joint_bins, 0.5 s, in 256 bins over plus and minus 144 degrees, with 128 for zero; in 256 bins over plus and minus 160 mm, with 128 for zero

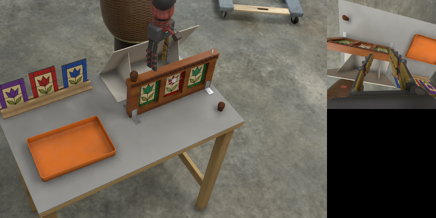R joints 22 25 29 67 1 58 141, 669 -245 313, 2 1 -100, 29 -96 -1, 54. Torso joints 393. Base. Camera 1642 -870 1354, -54 38 -75, 48 87 9

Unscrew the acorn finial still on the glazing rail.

134 130 128 127 128 127 147 104 128 128 128 128
